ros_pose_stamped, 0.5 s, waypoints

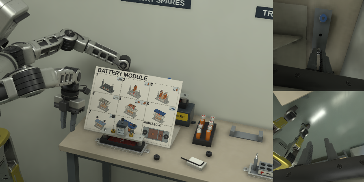R 348 27 196, -5 -17 -98, 95 -30 0, 32. L 464 523 59, 0 0 -100, 30 96 0, 9. Base. Camera 842 -1295 1078, -15 88 -46, 98 18 3
right_pose: {position: {x: 0.3482, y: 0.0271, z: 0.1959}, orientation: {x: 0.803, y: 0.589, z: -0.071, w: 0.051}}
right_gripper: {position: 0.0315}
left_pose: {position: {x: 0.4638, y: 0.5232, z: 0.0593}, orientation: {x: -0.150, y: -0.989, z: 0.001, w: 0.002}}
left_gripper: {position: 0.0090}
base: {forward: 0.0000, left: 0.0000, turn_left: 0.000}

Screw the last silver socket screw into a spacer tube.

left_pose: {position: {x: 0.4645, y: 0.5251, z: 0.0944}, orientation: {x: -0.146, y: -0.989, z: 0.001, w: 0.002}}
left_gripper: {position: 0.0001}
base: {forward: -0.0001, left: 0.0000, turn_left: 0.000}
